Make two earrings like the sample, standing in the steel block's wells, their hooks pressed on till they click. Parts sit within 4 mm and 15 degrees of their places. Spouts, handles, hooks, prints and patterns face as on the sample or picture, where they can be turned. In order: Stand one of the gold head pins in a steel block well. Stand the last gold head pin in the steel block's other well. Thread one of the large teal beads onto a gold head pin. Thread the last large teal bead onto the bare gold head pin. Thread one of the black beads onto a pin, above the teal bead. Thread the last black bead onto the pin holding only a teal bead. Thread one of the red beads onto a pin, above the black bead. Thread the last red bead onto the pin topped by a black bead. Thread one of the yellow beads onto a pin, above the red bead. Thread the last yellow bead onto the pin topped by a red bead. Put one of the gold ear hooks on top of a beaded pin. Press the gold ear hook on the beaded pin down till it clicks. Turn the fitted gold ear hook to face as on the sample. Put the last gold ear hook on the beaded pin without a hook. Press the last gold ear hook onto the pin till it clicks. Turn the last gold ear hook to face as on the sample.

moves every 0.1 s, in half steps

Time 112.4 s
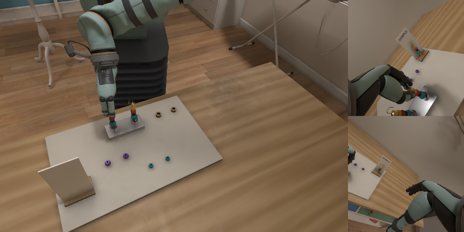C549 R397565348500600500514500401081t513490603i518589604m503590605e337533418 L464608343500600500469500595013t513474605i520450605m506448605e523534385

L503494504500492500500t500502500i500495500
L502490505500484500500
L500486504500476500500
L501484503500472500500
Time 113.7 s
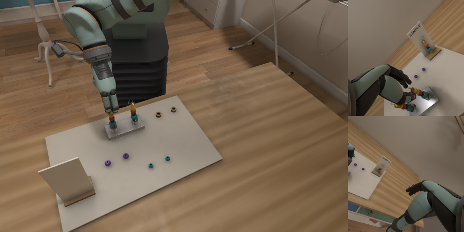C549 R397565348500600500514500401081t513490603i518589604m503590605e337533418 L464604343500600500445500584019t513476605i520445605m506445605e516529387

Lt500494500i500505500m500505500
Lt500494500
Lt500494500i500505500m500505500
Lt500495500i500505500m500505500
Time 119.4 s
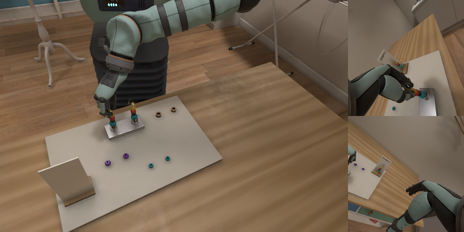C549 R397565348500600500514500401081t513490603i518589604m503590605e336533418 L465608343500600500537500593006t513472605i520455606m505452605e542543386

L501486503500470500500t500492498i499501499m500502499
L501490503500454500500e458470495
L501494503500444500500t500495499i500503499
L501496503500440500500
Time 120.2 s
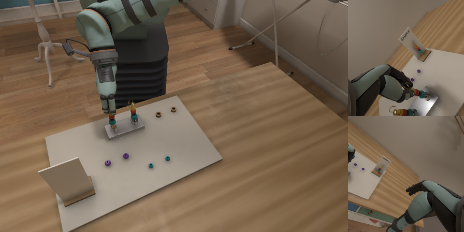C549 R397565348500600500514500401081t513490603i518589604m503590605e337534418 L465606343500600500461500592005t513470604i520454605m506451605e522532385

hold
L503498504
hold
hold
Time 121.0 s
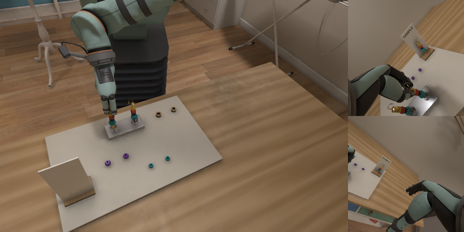C549 R397565348500600500514500401081t513490603i518589604m503590605e337534418 L464607343500600500457500590004t513470604i520454605m506452605e520533385

L502502501t501491497i499504499m500505498
L501502503t500498499i499501499m500501499
Lt499502500i500499499m501499500
Lt499502500i500498500m500498500
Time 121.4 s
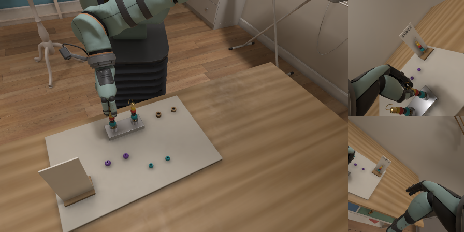C549 R397565348500600500514500401081t513490603i518589604m503590605e337534418 L464608343500600500458500591005t513470604i520454605m505451605e520534385

Lt500502500i500497500m500498500
Lt500503500i500497500m500497500
Lt500505500i500493500m500495500
Lt500504500
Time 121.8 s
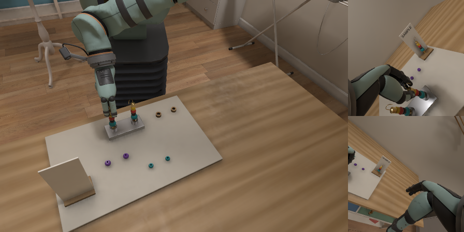C549 R397565348500600500514500401081t513490603i518589604m503590605e337534418 L464608343500600500458500591012t513474604i520450605m505448605e520534385

L504494502
L502482501
L501468503t500502500i500497500m500498500
L499462506t500508500i500492500m500493500
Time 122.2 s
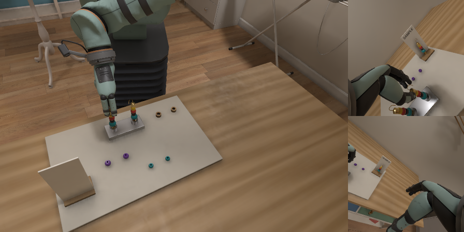C549 R397565348500600500514500401081t513490603i518589604m503590605e337534418 L465605343500600500458500591019t513476604i521445605m505445605e521531386

L497460512t500513500i499487500m500487500
L489458532500498500500t500514500i499486500m500486500
L478458554
L474460563500498500500i500495500
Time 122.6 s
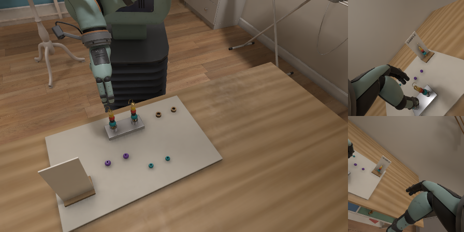C549 R397565348500600500514500401081t513490603i518589604m503590605e337534418 L462596349500600500458500591046t513489604i520431605m506431605e519524389

L476466559500498500500
L484476543
L490486524
L497492512
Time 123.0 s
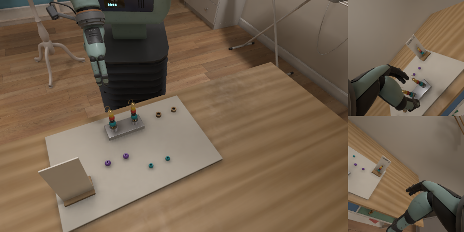C549 R397565348500600500514500401081t513490603i518589604m503590605e337534418 L457591359500600500457500590050t513491604i520429605m506429605e515517392

hold
hold
hold
hold
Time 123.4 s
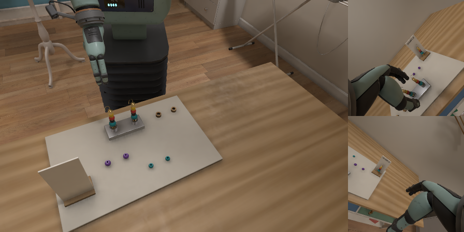C549 R397565348500600500514500401081t513490603i518589604m503590605e337534418 L457591359500600500457500590050t513491604i520429605m506429605e515517392

hold
hold
hold
hold
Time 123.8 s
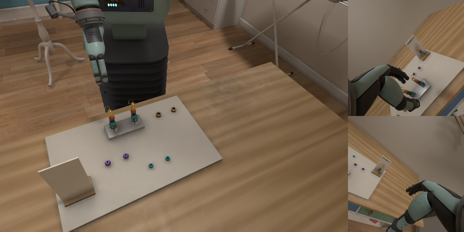C549 R397565348500600500514500401081t513490603i518589604m503590605e337534418 L457591359500600500457500590050t513491604i520429605m506429605e515517392

hold
hold
hold
hold
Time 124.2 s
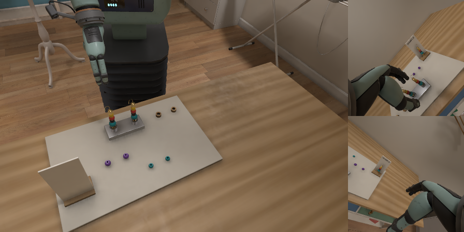C549 R397565348500600500514500401081t513490603i518589604m503590605e337534418 L457591359500600500457500590050t513491604i520429605m506429605e515517392

done
